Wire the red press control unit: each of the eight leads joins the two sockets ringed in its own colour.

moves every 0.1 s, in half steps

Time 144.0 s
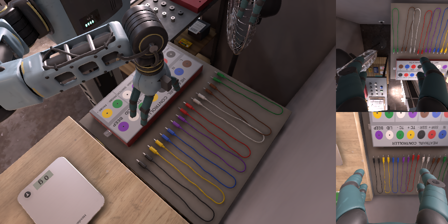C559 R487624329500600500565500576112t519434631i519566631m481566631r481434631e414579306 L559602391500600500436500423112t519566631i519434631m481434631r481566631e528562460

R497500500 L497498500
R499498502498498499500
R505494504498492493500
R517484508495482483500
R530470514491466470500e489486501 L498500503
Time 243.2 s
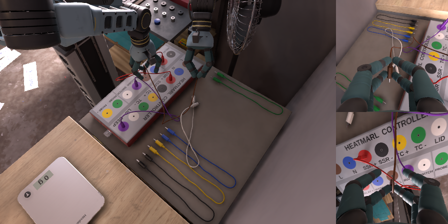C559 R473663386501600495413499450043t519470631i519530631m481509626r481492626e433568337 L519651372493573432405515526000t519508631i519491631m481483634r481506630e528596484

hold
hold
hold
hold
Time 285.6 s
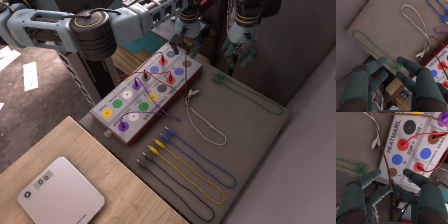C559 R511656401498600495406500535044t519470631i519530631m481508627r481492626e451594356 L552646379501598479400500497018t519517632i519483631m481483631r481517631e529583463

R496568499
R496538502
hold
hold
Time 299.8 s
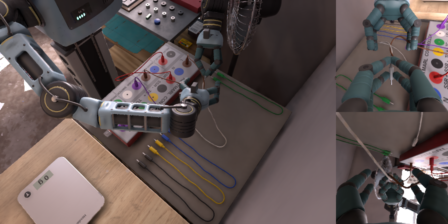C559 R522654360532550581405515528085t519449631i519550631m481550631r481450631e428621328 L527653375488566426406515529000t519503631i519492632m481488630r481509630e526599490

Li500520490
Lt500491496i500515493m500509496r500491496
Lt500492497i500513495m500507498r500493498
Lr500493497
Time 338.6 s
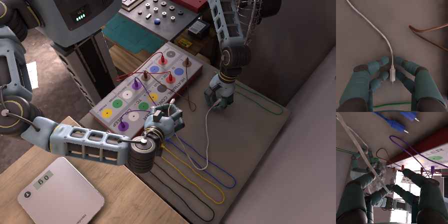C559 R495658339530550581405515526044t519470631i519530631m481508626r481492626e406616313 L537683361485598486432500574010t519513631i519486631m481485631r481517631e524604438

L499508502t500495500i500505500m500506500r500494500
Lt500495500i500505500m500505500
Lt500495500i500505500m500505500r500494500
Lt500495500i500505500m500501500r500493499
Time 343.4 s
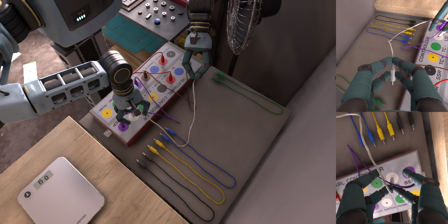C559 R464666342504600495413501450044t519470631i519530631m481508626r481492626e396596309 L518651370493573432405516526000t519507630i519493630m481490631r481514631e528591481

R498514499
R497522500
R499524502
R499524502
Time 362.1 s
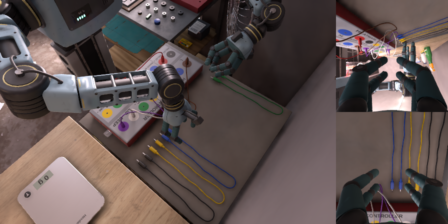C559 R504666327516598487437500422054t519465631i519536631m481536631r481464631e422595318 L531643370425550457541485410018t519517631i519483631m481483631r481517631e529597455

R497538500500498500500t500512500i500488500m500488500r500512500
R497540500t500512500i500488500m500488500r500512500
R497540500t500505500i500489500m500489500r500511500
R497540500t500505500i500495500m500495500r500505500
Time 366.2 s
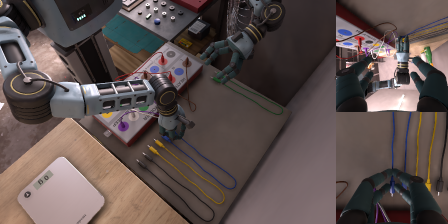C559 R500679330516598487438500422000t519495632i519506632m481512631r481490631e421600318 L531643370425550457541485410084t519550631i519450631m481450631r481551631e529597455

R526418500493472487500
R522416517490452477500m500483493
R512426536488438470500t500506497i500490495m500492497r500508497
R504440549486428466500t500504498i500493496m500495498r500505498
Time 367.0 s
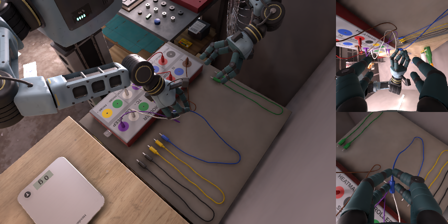C559 R504658343554584499504496400000t519494632i519506632m481513631r481489631e409593312 L531643370425550457541485410084t519550631i519450631m481450631r481551631e529597455

R489460555488426464500i500494497e450496486 L466516473
R490466548489436468500 L441532455e495508471
R492472539490448474500 L424542444
R494482523493466484500 L423544449
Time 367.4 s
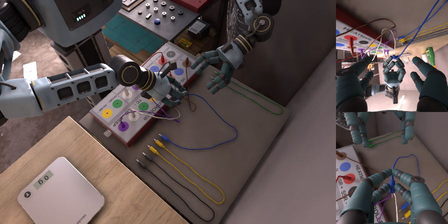C559 R503652351565574515537486408000t519494631i519506632m481513631r481489631e401592310 L522648362425550457541485410084t519550631i519450631m481450631r481551631e529598451

Rt500503498 L434540460
Ri500495497 L459524478
L479512491
R498500503
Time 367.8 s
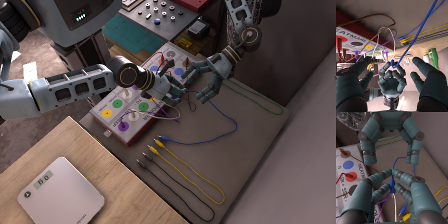C559 R503651352566573518541484410000t519494631i519506631m481513631r481489631e400592310 L516653358425550457541485410084t519550631i519450631m481450631r481551631e528600449

L496500502
Rt500502499
hold
L488506496t500489500i500511500m500511500r500489500
Ri500496498 L468520485
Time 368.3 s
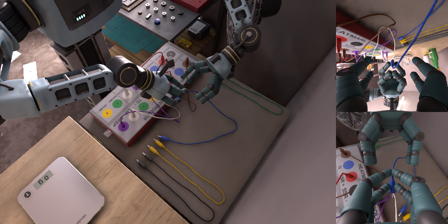C559 R503652352566573518541485410000t519494631i519506631m481513631r481489631e400592310 L515653358425550457541485410080t519548632i519452631m481451631r481549631e528600449

L455528477t500497500i500507501m500507501r500494501
L456528475t500485498i500526497m500526497r500474497
L468520482t500495500i500508500m500508500r500492500
Lt500480497i500526494m500527494r500473494
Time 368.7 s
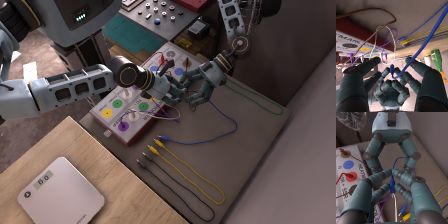C559 R503652352566573518541485410000t519494631i519506631m481513631r481489631e400592310 L509657354425550457541485410046t519534631i519471631m481471631r481529631e527603446

Rt500502499 Lt500505500i500490500m500490500r500510500
Lt500508500
hold
Li500492501
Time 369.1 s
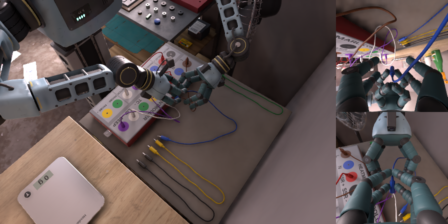C559 R503652352566573518541485410000t519494630i519506631m481513631r481489631e400592310 L508658353425550457541485410057t519538631i519465631m481464631r481536631e527603446

hold
hold
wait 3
Lt500491500i500509499m500515500r500485500
L499500502i500509500m500513501r500486501
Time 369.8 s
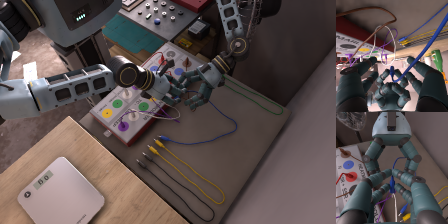C559 R503652352566573518541485410000t519494630i519506631m481513631r481489631e400592310 L508658353425550457541485410059t519537631i519463631m481464631r481537631e527603446

Lm500520497r500480497
Lm500520495r500480495
L499498502m500520494r500480494
Rt500501499i500497498 Lm500519492r500481492
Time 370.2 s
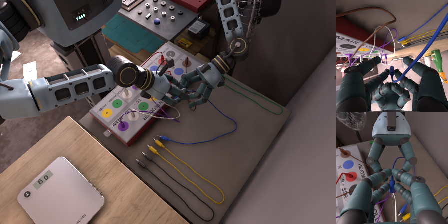C559 R503652352566573518541485410000t519494630i519506631m481513631r481489631e400592310 L508658353425550457541485410045t519530631i519470631m481484628r481516628e527603445

Lm500518491r500482491
Lm500517490r500483490
Rt500502499 Lm500517490r500483490
hold
hold
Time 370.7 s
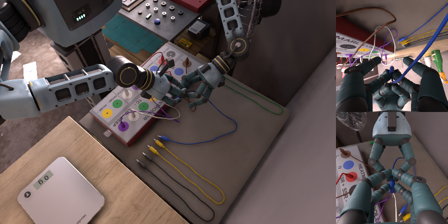C559 R503652352566573518541485410000t519493630i519507630m481513631r481489631e400592310 L508658353425550457541485410044t519530631i519470631m481492626r481509626e527603445

R488488498t500500499i500498499m500495498r500505498
R478478495t500494500i500505500m500499499r500501499
R465462490502502501500t500487501i500513501m500503500r500496500
R458458482502508504500t500487501i500514501m500506501r500493501
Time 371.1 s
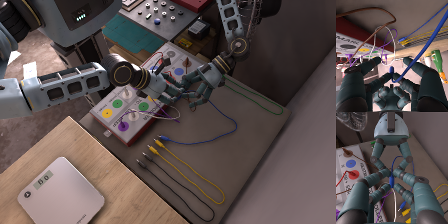C559 R499648351566573518541485410013t519485630i519514631m481513630r481488631e397590309 L508658353425550457541485410044t519530631i519470631m481492626r481509626e527603445

R468476467505526517500t500492501i500510501
R484508449508546532500t500498500i500504500
R504534437510560542500t500501500i500501500r500498500
R515550430511566544500i500499500
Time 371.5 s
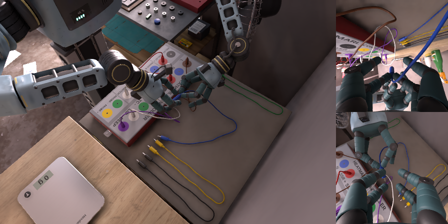C559 R497648344558581508523493403024t519480631i519520631m481516631r481484631e396588309 L508658353425550457541485410044t519530631i519470631m481492626r481509626e527603445

R518558430511568544500
R518564430511568544500t500501500i500498500
R514574432511568544500
R513582436509564540500t500501500e586522530
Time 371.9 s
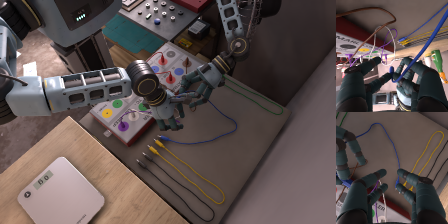C559 R500661330532595495481501402021t519481631i519518631m481517631r481483631e408589312 L508658353425550457541485410044t519530631i519470631m481492626r481509626e527603445

R509590451506548531500
R506592467502532520500t500501500i500499500
R503582484
R499566494
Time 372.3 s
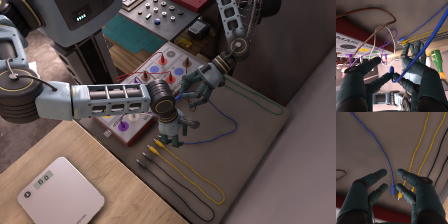C559 R501675324519598492463500407019t519482631i519517631m481517631r481483631e418595316 L508658353425550457541485410044t519530631i519470631m481492626r481509626e527603446

R497540500
hold
R499504502500500500500
hold
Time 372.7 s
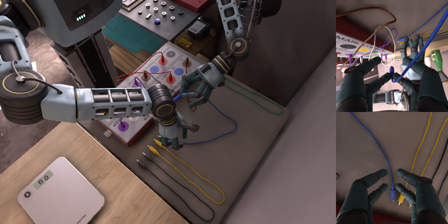C559 R501679324519598492463500407019t519483631i519517631m481517631r481483631e419597316 L508658353425550457541485410044t519530631i519470631m481492626r481509626e527603446

hold
hold
R496510502
R495522503
R484522507
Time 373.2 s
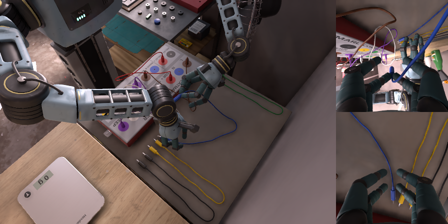C559 R501680324519598492463500407019t519483631i519517631m481517631r481483631e419598317 L508658353425550457541485410044t519530631i519470631m481492626r481509626e527603446

R474516513
R465506515
R463502514
R470504512
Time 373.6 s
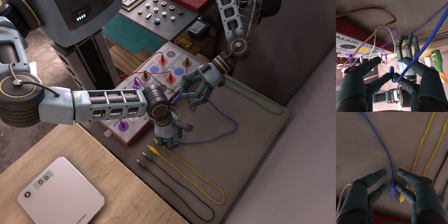C559 R497683326519598492463500407019t519483631i519517631m481517631r481483631e416598315 L508658353425550457541485410044t519530631i519470631m481492626r481509626e527603446

R480510509
hold
hold
hold
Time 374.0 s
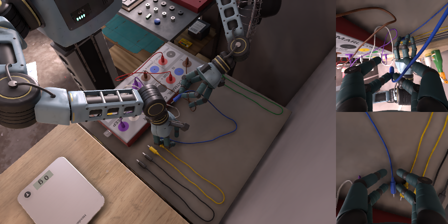C559 R494683327519598492463500407019t519483631i519517631m481517631r481484631e415598314 L508658354425550457541485410044t519530631i519470631m481492626r481509626e527603445

hold
hold
Rt500504500i500495500m500495500r500504500
R496508502
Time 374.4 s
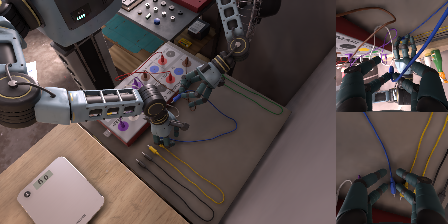C559 R494683327519598492463500407017t519483631i519516631m481517631r481484631e415598314 L508658353425550457541485410044t519530631i519470631m481492626r481509626e527603445

Rt500504500i500495500r500504500
Rt500504500i500495500m500495500r500505500
Rt500504500i500495500m500495500
Rt500504500i500495500m500495500r500505500
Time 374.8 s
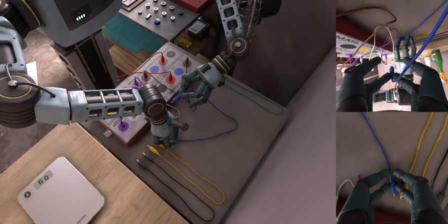C559 R494683327519598492463500407005t519489631i519510631m481515631r481488631e415598314 L508658354425550457541485410044t519530631i519470631m481492626r481509626e527603445

Rt500504500i500495500m500494500r500501500
Rt500504500i500495500m500499499r500500499
Rt500504500i500495500m500499499r500500499
Rt500505500i500495500 L499496504501502498500
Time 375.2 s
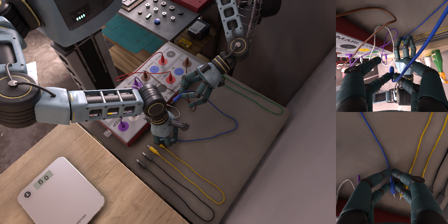C559 R494683327519598492463499407000t519493631i519506632m481515631r481488631e415598315 L508658353425550457541485410044t519530631i519470631m481492626r481509626e527603445

Rt500505500i500494499m500499500r500499500 L501486521503508484500
R497506500t500506500i500494499m500500501 L502474542505518468500
R497500500t500504498i500493497m500497500r500502500 L502460565507528449500
R499490502t500508496i500487494m500491498r500508498 L501450582510536436500e502390540
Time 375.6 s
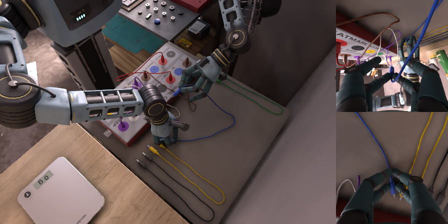C559 R494683327519598492463499407000t519494633i519506633m481515631r481488630e415598314 L508656357428558462534482408044t519530631i519470631m481492626r481509626e528596449

R507474498t500512494i500480490m500485495r500515495 L499442591512540428500e492378545
R517454495500500497500t500514493i500478488m500483493r500517493 L498438596513544423500e481374546
R524428496498488490500r500516493 L495438599513544423500e471380546
R526412503497474482500 L492442599513544423500e464390545
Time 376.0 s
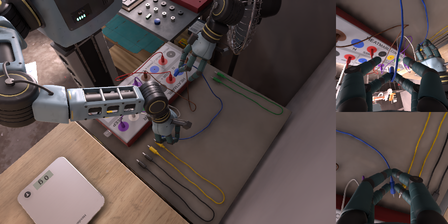C559 R496677326520598492464500407000t519495632i519505633m481512631r481490631e415596314 L509646374455588482501481402044t519530631i519470631m481492626r481509626e526575458

R512410514493456471500 L492452599513544423500e467416548
R497418529490444461500t500512494i500479489 L491468595513542426500e471436543
R481430536488434457500t500506497i500489495m500493498r500506498 L490506579512536438500e486472527
R475440541488430454500t500504498i500492496m500496499r500504499 L492548558509526453500e499498504
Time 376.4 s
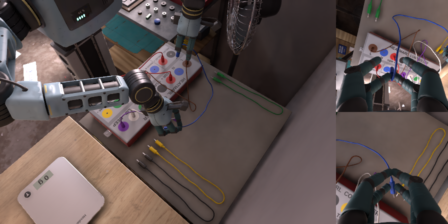C559 R497663330540591496492499400000t519495632i519505633m481513631r481490631e405591311 L509641390492600495473493404044t519530631i519470631m481492626r481509626e521563466

R471446543488430454500t500504498 L495584535507516472500e517532485
R470450540489432456500t500504498i500492496m500495498 L497602516e526550474
R473456534491440460500i500493496 L498598506e524552473
R478466528493450467500t500504497r500505498 L498580503e520548478
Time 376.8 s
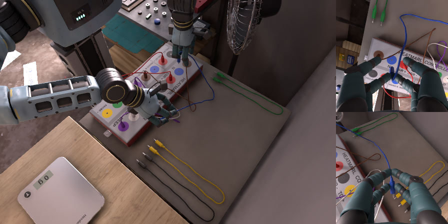C559 R493654337561579510529490405000t519494632i519506632m481513631r481489631e389592308 L509656394504600498466500406044t519530631i519470631m481492626r481509626e524570463

R485478519496468479500 L498550503e513534487
Rt500503498 L498524503498500499500
Ri500494497
hold
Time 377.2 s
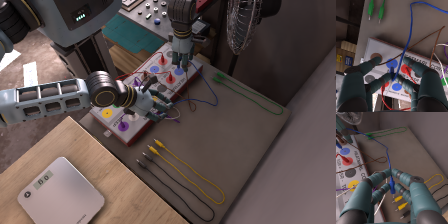C559 R492651339566573518541485410000t519493631i519505632m481513631r481489631e384593308 L508662394504600498466499406044t519530631i519470631m481492626r481509626e526574462

R499500502500500500500
Rt500503498
hold
L499502502
Rt500503499i500495497 L499508502498500496500e504510498
L499514502e505518497
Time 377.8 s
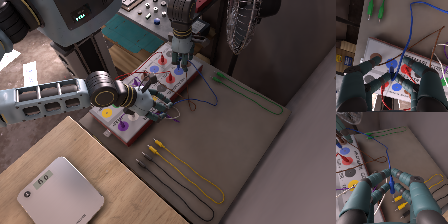C559 R492651339566573518541485410000t519493630i519505631m481513631r481489631e384593308 L509663394505600497465499406044t519530631i519470631m481492626r481509626e526574462

Rt500502499 L499514502498500496500e507522498
L499512502e507520501
L499510502
Ri500496498 L499508502
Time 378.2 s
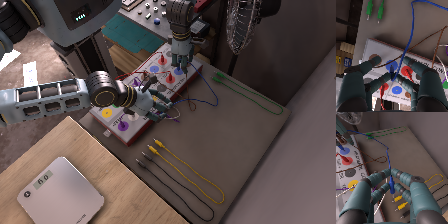C559 R492651339566573518541485410000t519493630i519505631m481513631r481489631e384593308 L509665394507600497465499406044t519530631i519470631m481492626r481509626e527577462

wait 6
Rt500502499
hold
hold
L500508503
L500514503
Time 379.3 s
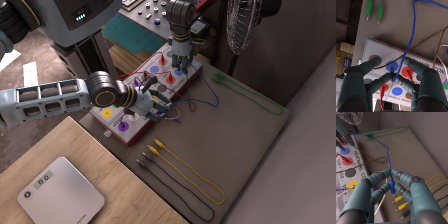C559 R492651339566573518541485410000t519493630i519505631m481513631r481489631e384593308 L509666394507600497465499406044t519530631i519470631m481492625r481509626e527578461

L499520502
L499524502
L499524502
L500526503
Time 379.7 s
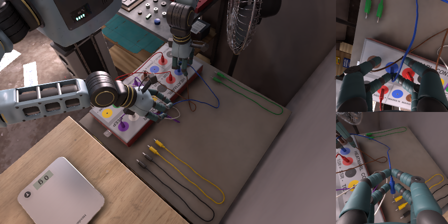C559 R491651339566573518541485410000t519493630i519505631m481513631r481489631e384593308 L509669394506600497466499406044t519530631i519470631m481492625r481509625e528579460

hold
hold
Rt500501499
Ri500497498
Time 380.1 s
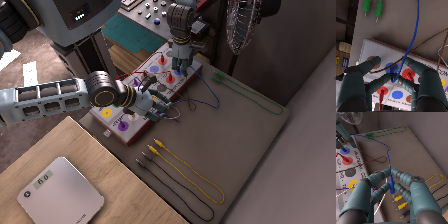C559 R491651339566573518541485410000t519492630i519505630m481513631r481489631e384593308 L509670394506600497465499406044t519530631i519470631m481492624r481509625e528580460

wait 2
L499508502
L499502502
L499498502
Ri500496499 L499496502
hold
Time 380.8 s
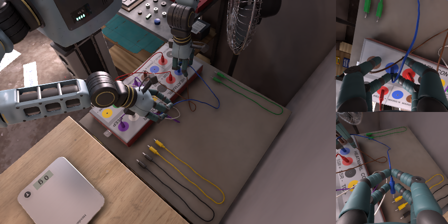C559 R492651339566573518541485410000t519492630i519505630m481513631r481489631e384593308 L509669394506600497466499406044t519530631i519470631m481492624r481509625e528579461

R498498503
hold
Rt500502499
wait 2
Lm500489500r500511500
